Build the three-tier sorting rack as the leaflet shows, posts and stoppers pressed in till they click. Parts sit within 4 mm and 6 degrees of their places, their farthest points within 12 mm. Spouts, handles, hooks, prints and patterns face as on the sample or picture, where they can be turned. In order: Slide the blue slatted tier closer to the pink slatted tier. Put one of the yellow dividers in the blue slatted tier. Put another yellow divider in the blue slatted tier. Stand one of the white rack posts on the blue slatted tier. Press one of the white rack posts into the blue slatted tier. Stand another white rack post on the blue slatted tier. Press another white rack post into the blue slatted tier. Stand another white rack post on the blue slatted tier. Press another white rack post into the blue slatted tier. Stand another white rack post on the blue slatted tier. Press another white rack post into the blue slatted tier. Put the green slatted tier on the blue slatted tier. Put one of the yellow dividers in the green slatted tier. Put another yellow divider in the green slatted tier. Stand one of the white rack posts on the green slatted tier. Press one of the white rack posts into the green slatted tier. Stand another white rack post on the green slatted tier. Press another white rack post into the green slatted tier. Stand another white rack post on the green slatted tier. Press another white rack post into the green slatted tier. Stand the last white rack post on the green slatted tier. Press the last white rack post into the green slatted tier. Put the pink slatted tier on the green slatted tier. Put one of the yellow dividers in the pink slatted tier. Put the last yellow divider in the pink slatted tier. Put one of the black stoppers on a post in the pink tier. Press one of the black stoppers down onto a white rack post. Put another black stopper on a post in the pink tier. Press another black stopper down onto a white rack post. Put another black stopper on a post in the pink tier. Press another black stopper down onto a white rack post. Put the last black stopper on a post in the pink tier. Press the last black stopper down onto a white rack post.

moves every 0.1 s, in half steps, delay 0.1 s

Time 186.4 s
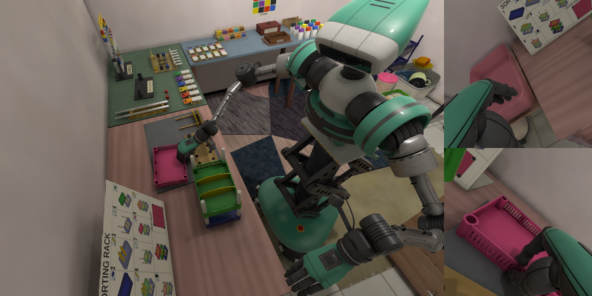C549 R443719420475596491410474466000t516538624i518550625m508550624r490542557l479538554e522651501 L549666288500600500594500534096t515512623i521394624m504394625r487393622l472396602e645658308

hold
hold
hold
R500498500499500504500
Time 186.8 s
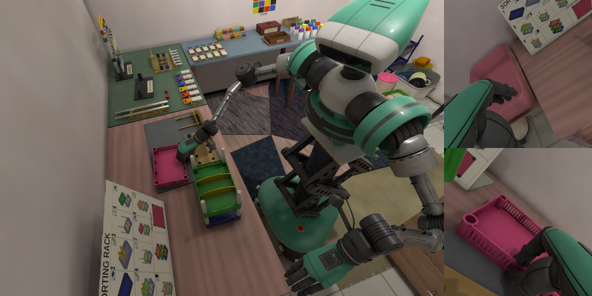C549 R443719420475596491410474466000t516539624i521552626m505551625r490542556l479538554e522651501 L549666288500600500594500534096t515512623i521394624m504394625r487393622l472396602e645658308

R502496501496500511500i498485494
R504492501495500521500e513512513
R506486502494500525500
R504466499496500520500
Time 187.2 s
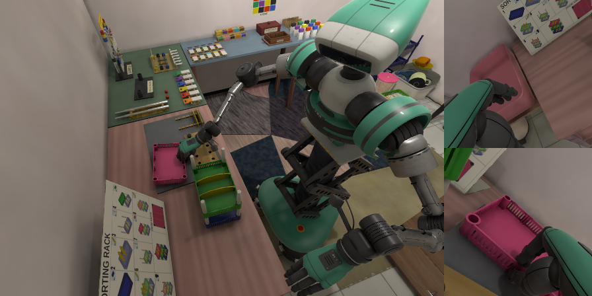C549 R443718421466593488413464467000t515539624i517552626m505550624r490542556l479538554e524652502 L549666288500600500594500534096t515512623i521394624m504394625r487393622l472396602e645658308

R502450501497500509500
R500450500499500504500
R500466500
R500484500
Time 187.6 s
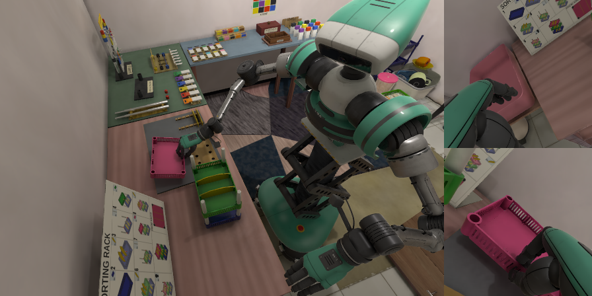C549 R443709420460591486415458468000t515539624i517552626m505550624r490542556l479538554e525651506 L549666288500600500594500534096t515512623i521394624m504394625r487393622l472396602e645658308

hold
R502498501
hold
hold
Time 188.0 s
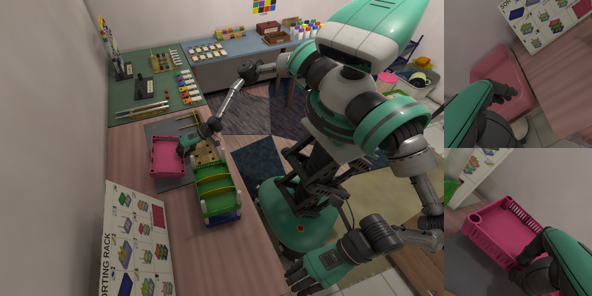C549 R443708421460591487415458468000t515539624i517552626m505550624r490542556l479538554e525650506 L549666288500600500594500534096t515512623i521394624m504394625r487393622l472396602e645658308

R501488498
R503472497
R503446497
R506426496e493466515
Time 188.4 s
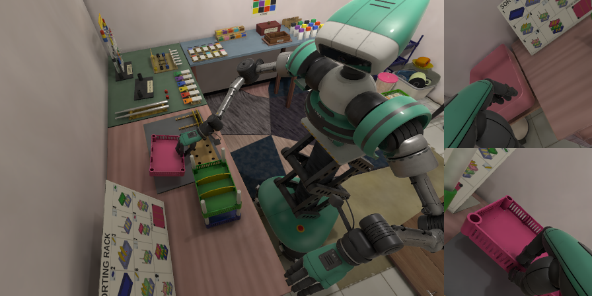C549 R444704420460591487415458467000t515539624i517552626m505550624r490542556l479538554e525649507 L549666288500600500594500534096t515512623i521394624m504394625r487393622l472396602e645658308

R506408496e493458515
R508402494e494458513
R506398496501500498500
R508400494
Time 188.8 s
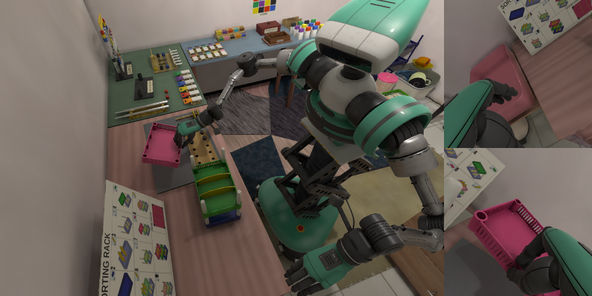C549 R445683419460591487415458467000t520541624i517553626m505548623r490542556l479538554e524640510 L549666288500600500594500534096t515512623i521394624m504394625r487393622l472396602e645658308

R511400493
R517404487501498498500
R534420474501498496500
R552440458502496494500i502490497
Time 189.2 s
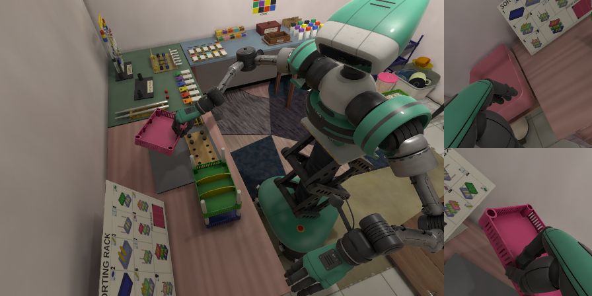C549 R448666417461591487415459467000t522542623i517553626m505547623r490542556l479538554e523635511 L549666288500600500594500534096t515512623i521394624m504394625r487393622l472396602e645658308

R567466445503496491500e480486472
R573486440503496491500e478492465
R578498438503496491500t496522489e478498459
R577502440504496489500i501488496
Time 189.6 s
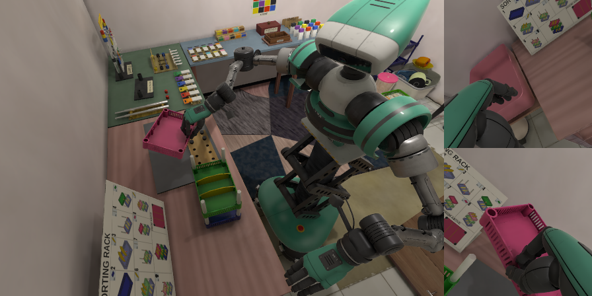C549 R464660404468594488413466463000t522543623i517554626m505547623r490542556l479538554e518633504 L549667288500600500594500534096t515512623i521394624m504394625r487393622l472396602e645658308

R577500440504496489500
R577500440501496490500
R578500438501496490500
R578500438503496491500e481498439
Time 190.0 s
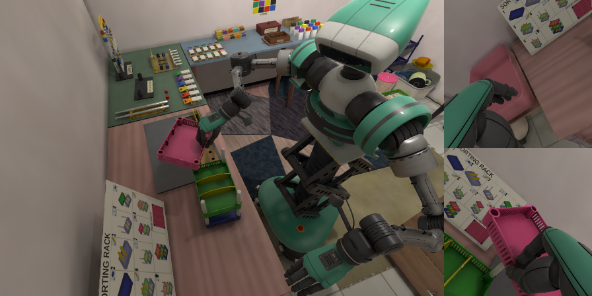C549 R478660394475596488412472461000t522543623i516554626m505547623r490542556l479538554e515634496 L549666288500600500594500534096t515512623i521394624m504394625r487393622l472396602e645658308

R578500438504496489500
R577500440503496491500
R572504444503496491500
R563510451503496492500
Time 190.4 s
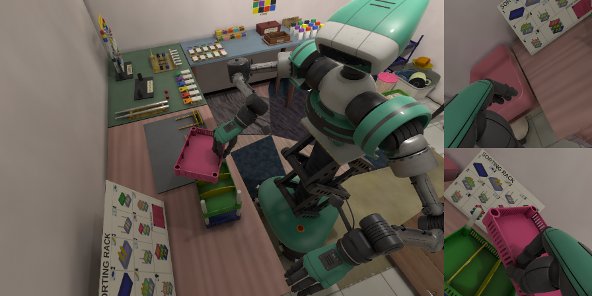C549 R495661381482598490412479458000t522543623i516554626m505547623r490542556l479538554e511634482 L549666288500600500594500534096t515512623i521394624m504394625r487393622l472396602e645658308

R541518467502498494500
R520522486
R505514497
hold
